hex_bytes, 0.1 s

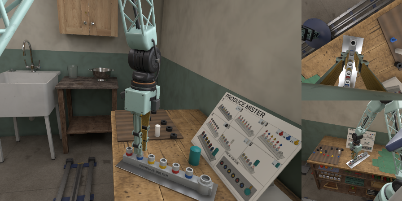R -14 423 663, 0 100 0, 45 0 89, 23. Base. Camera 1374, 2 33 94, 100 -6 0

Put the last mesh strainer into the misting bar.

800800800800800800D4D800800800
